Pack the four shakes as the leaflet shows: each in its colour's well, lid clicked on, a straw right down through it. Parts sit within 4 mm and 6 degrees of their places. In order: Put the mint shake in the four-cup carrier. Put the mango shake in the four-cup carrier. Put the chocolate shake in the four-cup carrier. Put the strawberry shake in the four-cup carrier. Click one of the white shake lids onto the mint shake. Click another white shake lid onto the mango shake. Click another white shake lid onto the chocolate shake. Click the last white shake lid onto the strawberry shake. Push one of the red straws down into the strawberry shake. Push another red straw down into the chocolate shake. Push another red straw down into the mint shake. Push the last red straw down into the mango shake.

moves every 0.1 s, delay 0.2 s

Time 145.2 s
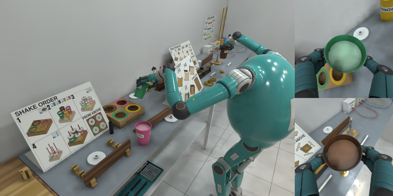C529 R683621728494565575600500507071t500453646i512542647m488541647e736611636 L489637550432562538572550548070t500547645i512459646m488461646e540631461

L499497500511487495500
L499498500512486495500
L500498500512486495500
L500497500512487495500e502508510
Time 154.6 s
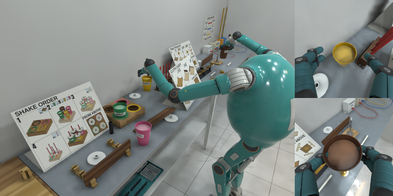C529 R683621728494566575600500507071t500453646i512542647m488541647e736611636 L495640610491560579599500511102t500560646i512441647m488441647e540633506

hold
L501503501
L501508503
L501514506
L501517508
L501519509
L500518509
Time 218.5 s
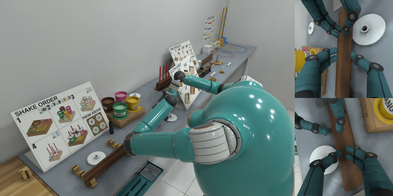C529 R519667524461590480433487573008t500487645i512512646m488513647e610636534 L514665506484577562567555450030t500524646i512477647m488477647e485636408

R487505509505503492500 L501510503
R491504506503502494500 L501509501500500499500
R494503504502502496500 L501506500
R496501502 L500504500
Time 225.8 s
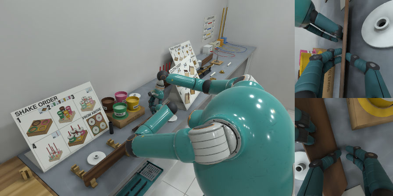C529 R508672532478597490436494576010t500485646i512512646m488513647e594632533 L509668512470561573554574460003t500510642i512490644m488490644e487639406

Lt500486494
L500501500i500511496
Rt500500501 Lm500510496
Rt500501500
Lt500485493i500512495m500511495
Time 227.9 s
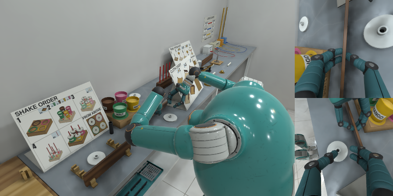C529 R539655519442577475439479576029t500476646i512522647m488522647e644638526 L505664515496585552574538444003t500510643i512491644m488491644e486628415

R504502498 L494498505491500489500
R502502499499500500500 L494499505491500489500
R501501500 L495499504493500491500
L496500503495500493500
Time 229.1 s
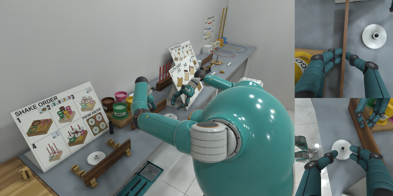C529 R542656518439574473439478576029t500476646i512522647m488522647e647639524 L501663518522592532580502440003t500510643i512491645m488491644e493619425

hold
L500501500
L500502500
hold
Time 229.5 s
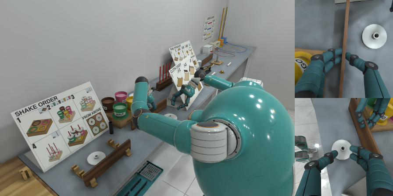C529 R542656518439574473439478576029t500476646i512522647m488522647e647639524 L501663518522592532580502440002t500510643i512490645m488490645e493619425

L500502499
L500500500
hold
hold
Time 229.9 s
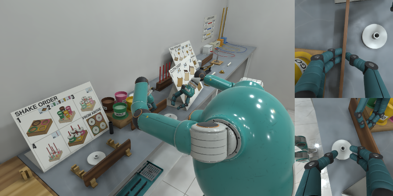C529 R542656518439574473439478576029t500476646i512522647m488522647e647639524 L501664518522592532580502440002t500510643i512490645m488490645e493619425

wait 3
Lt500491496i500507498m500507498
Lt500499500i500501500m500501500
Lt500501500i500499500m500499500
Lt500502500i500498500m500497500
Lt500503500i500496500m500496500
Lt500508500i500492500m500492500
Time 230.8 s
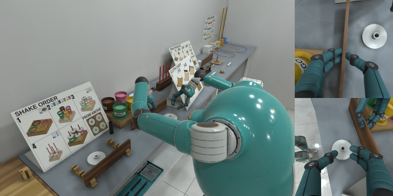C529 R542656518439574473439478576029t500476646i512522647m488522647e647639524 L501664518522592532580502440006t500512644i512489645m488489645e493619425

Lt500508501i500492501m500492501
Lt500507501i500493501
Lt500504501m500496501
Lt500503501
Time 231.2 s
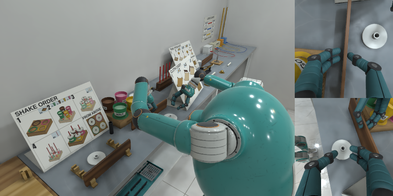C529 R542656518439574473439478576029t500476646i512522647m488522647e647639524 L501664518522592532580502440021t500519644i512482646m488481646e493619425

hold
hold
L500494499
L501486499
L500479499
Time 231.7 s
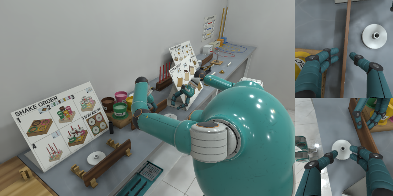C529 R542656518439574473439478576029t500476646i512522647m488522647e647639524 L501663518522592532580502440027t500523645i512479646m488479647e493619425

L500476499t500501500i500499500m500499500
L497478495500498500500
L493483490500495500500
L486490482501490501500
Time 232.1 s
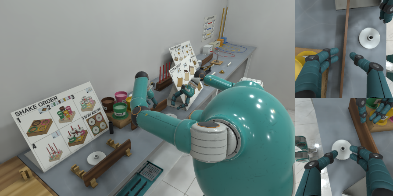C529 R542656518439574473439478576029t500476646i512522647m488522647e647639524 L501653517522592532580502440028t500523645i512478646m488478647e491615425

L481494475502486502500
L478497471502484502500
L476497469502483502500
L476497469502482503500
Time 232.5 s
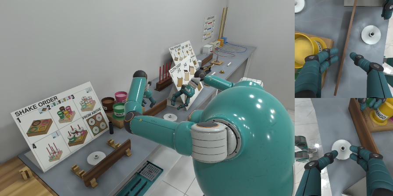C529 R542656518439574473439478576029t500476646i512522647m488522647e647639524 L494650507513592538590506457029t500524645i512478646m488478647e482620414

L476497469502482503500e482506468
L477497470502482502500
L477497469501482502500
L477498469501482503500
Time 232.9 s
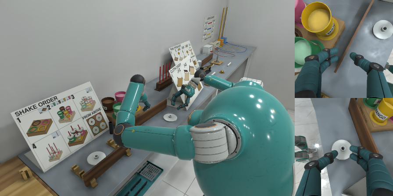C529 R542656518439574473439478576029t500476646i512522647m488522647e647639524 L483648494498590543598510483029t500524645i512478646m488478647e474623400

L476498469502482503500
L477499468502482503500
L477500468502482503500
L478501468502482502500
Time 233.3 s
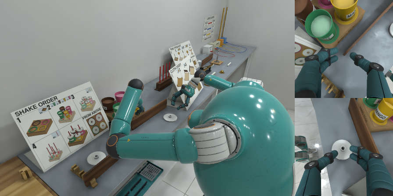C529 R542656518439574473439478576029t500476646i512522647m488522647e647639524 L473648480483589543598515510029t500524645i512478646m488478647e470626388

L479502468502482502500e494503473
L480503467502482503500
L480504467501482503500
L481504467502482503500
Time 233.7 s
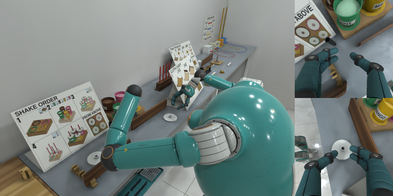C529 R542656518439574473439478576029t500476646i512522647m488522647e647639524 L464648465468586539592517536029t500524645i512478646m488478647e468628376

L482506467502482503500
L483507466502482503500
L483508466502482503500
L483509466502482502500e503503476
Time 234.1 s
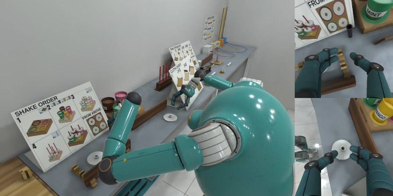C529 R542656518439574473439478576029t500476646i512522647m488522647e647639524 L455650451455583532578519560029t500524645i512478646m488478647e468631365

L484510467501482502500e503503477
L486509468501483503500e504504478
L488510470501484503500e505506480
L491508477502488502500e504504485
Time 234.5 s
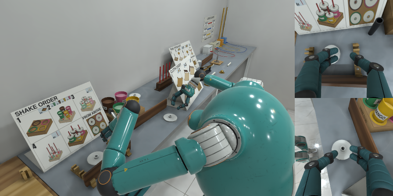C529 R542656518439574473439478576029t500476646i512522647m488522647e647639524 L448654436445581520559520579029t500524645i512478646m488478647e470633354

L493506484501491501500
L496504490500495501500
L498502494500497501500
L499502496500498500500
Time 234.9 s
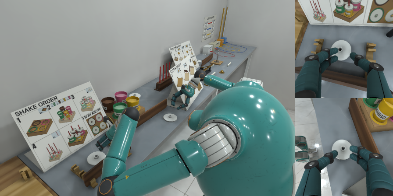C529 R542656518439574473439478576029t500476646i512522647m488522647e647639524 L445657428441579514546520586029t500524645i512478646m488478647e472634349

L499501498500498500500
L499500499
L500500499
hold
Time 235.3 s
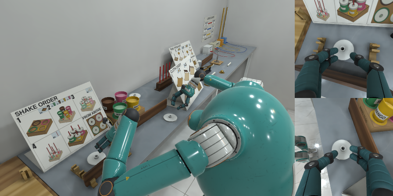C529 R542656518439574473439478576029t500476646i512522647m488522647e647639524 L445658427440579512544520588029t500524645i512478646m488478647e472635349

hold
hold
R497503499 L496504500
R494508498 L492508501
R489515496 L487514501
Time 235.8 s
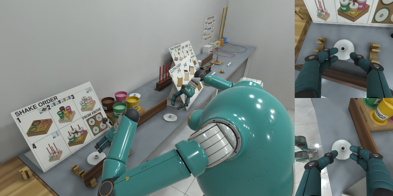C529 R542657518439574473439478576029t500476646i512522647m488522647e647640524 L444658426440579513544520588029t500524645i512478646m488478647e472635348

R485520494 L483519501
R486520494 L484520500
R490517495 L488517501
R493514497 L492513501
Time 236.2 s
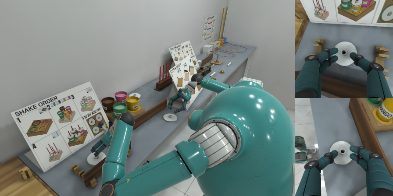C529 R537664516439574472439478576029t500476646i512522647m488522647e643644523 L438665426440579512544520588029t500524645i512478646m488478647e473637347

R495512497t500504500i500497500m500497500 L494511501t500496500i500503500m500503500
R496510498t500504499m500496499 L495510501t500497499i500502499
R497508499t500503500m500496500 L496509501t500497500i500502500m500503500e501500499
R498508500t500505500i500495500m500495500 L498508500t500496500i500504500m500505500e500500499
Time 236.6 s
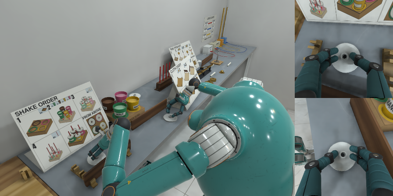C529 R534669515439574473439478576024t500479645i512521647m488520647e641646522 L435670427440579512544520588025t500521645i512480646m488480647e474639347

R499507500i500495500m500495500 L499506500i500503501m500505500e501501499
R500506499t500505500i500495500m500495500 L501507499500500500500t500497501i500504501m500505500e502503499
R500506500t500499500i500499500m500498499 L500508499t500497501i500504501m500500499
Rt500504499i500498499m500494498 Lt500496500i500505500m500500499
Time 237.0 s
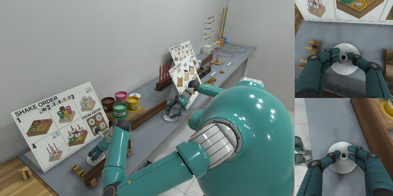C529 R533671514438574473439478576015t500484645i512516647m488518647e641647521 L434671427439578513544519588018t500518645i512483647m488481647e475638346

Rt500508497i500494498m500490497 Lt500497498i500503498m500506498
Rt500511496i500492497m500487496 Lt500493497i500505497m500511497
Rt500510496 Lt500490495i500507496m500514496
R500504500t500510496i500496498 L500506499t500490496i500505498m500512497
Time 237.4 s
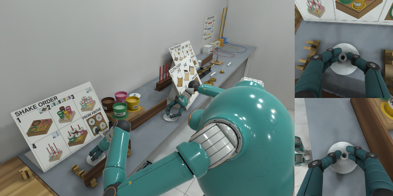C529 R533672514438574473439477576011t500486645i512510645m488518647e641647521 L434672427439578514544519588013t500515644i512488645m488481646e475639346

R500499501 L500501499
R500491501 L500494500
R498476500i500499500m500485495 L500480502m500512497
R496463500500501500500t500505498i500502501m500488496 L501466507t500493498i500500501
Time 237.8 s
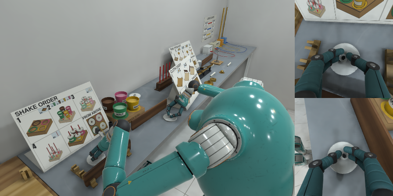C529 R534671515439574473439478576008t500487644i512507643m488518647e641647522 L434671427440579512544520587009t500513644i512493643m488481646e474639347

R490459501500507500500t500501500i500505502m500490497e484488513 L504463516500505500500t500498500i500497502m500509498e489483515
R483461501499513500500 L508466526500511500500t500499500i500496502m500508498
R474466502499516500500t500503499m500491497 L510469534500515500500m500507498
R466471504500518500500m500493498 L512471541500517500500t500496498
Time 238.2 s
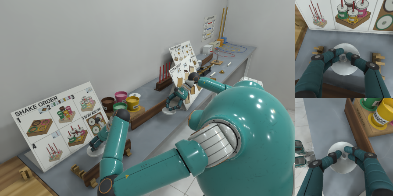C529 R529654515436574479447478582011t500485645i512510644m488517647e634642528 L436656434441579517551520584011t500515645i512491645m488482647e470632353

R460478504500519500500 L512473543500517499500t500495498i500500499
R457482505500519500500 L512474544501517499500e494485530
R458486505500517500500t500505498i500499500m500492497 L513476545501517500500e495485531
R463488504500515500500t500507498i500498500m500491497 L513479546501517500500e498487532
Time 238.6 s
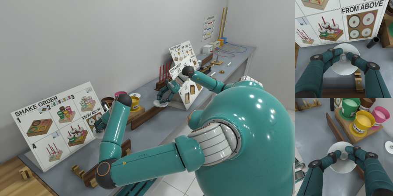C529 R513644517433574496471479593012t500485645i512511645m488517647e615638533 L441644453447579532570519569012t500515645i512490645m488482647e467627365

R474492502500511500500t500505498i500499500m500492497 L514482547501517500500e500489533
R484493501500507501500i500501500 L514483549501518500500e502488534
R493498501 L514488547500517500500t500494498m500507498e504490533
R498499501500501500500 L513489544501515500500t500493498i500501500m500508498e505490531
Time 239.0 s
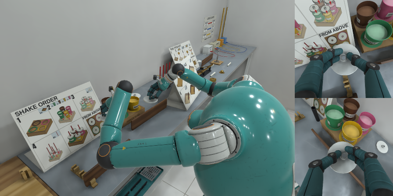C529 R501639518434574507487479597011t500485645i512510645m488517647e600636532 L447636474457579544585519549012t500515645i512490644m488482647e467621380

Rt500504499 L511492536501512500500t500495498m500507498e505492524
L507495525501509500500t500494498m500509498
L504497516501506500500t500495499i500500501m500508498
L503499510500504500500t500496499i500499501
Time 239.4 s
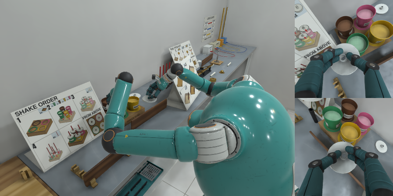C529 R500639519434575508488479597012t500485645i512511645m488517647e599636532 L452632489466579552593519532011t500514645i512491644m488482647e469617391

L502499506500502500500
L501499504
L500500502500501500500m500507498
L500500501
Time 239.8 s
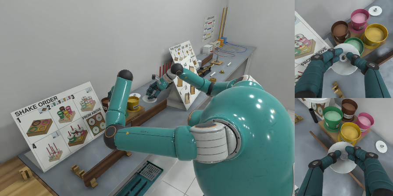C529 R500639518434574508488479597012t500485645i512512645m488517647e599636532 L453631493468578553594519529011t500515645i512490645m488482647e469617394

hold
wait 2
L501502505
L502504510
L505507518500501501500
